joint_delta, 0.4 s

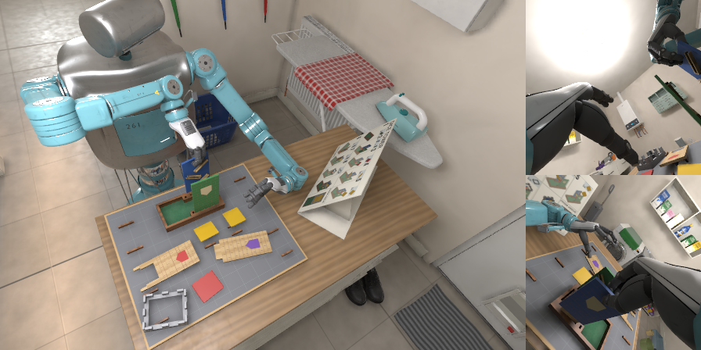R joints 123 -1 -92 114 73 -92 105, 379 81 1086, 8 -5 -100, 98 16 7, 0, tips 18 38 124, 23 53 125, 5 53 126. L joints 43 28 -15 61 141 -78 -84, 555 185 1019, 14 -95 -29, -18 27 -95, 96, tips 15 12 123, 21 -105 124, 4 -106 125. Torso joints 295. Base. Camera 954 -114 1814, -47 39 -79, 51 85 12

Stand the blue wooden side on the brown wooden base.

R507471494479514467536500t496527487i496484492m500489494 Lt500500500i500500500m500500500 B500500500
